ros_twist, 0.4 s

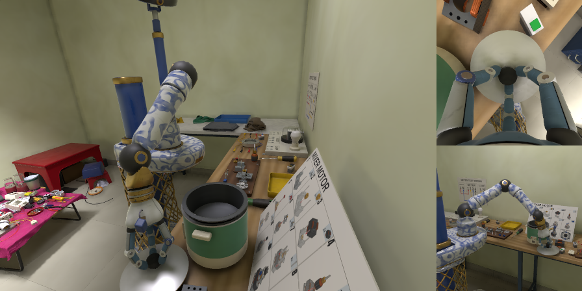R 440 -452 52, 26 -21 -94, -92 -36 -17, 29, tips 0 -25 146, 18 10 147, -19 10 147. Base. Camera 787 -667 467, -50 80 -33, 85 52 -5

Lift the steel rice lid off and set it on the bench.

twist: {linear: {x: 0.000, y: 0.000, z: -0.014}, angular: {x: 0.00, y: 0.00, z: 0.00}}
gripper: {position: 0.014}
thumb: {thumb_x: 0.000, thumb_y: 0.000, thumb_z: 0.000}
index: {index_x: 0.000, index_y: 0.000, index_z: 0.000}
middle: {middle_x: 0.000, middle_y: 0.000, middle_z: 0.000}
cmd_vel: {linear: {x: 0.000, y: 0.000}, angular: {z: 0.000}}
